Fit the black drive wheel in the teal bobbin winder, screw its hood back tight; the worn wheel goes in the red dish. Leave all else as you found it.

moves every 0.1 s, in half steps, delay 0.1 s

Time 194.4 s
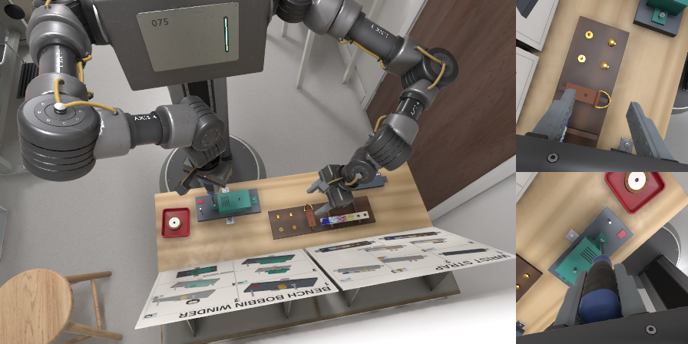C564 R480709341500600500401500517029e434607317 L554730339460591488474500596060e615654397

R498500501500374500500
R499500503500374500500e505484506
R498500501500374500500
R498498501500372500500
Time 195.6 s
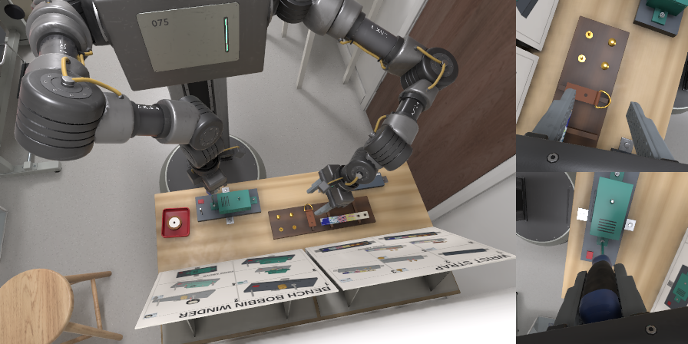C564 R479709341500600500574500432029e438598321 L554730339460591489474500596060e615654397

R500500500500392500500
R499502498500414500500
R500508500500450500500
R500514500500484500500
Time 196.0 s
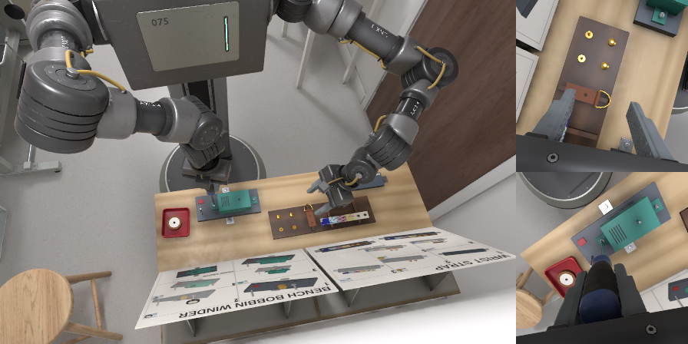C564 R480709341500600500600500494029e439597322 L554730339459591489474500596060e615654397

R498512501500524500500
R500506500500558500500e501508497
R498504501500592500500
R498504501500614500500
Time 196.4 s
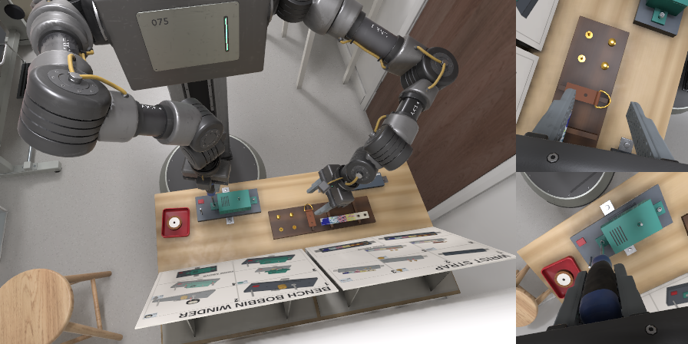C564 R480711341500600500597500474029e439599321 L554730339460591488474501596060e615654397

R498504501500626500500e494518492
R500504500500630500500
R500504500500630500500
R500504500500628500500e493518490
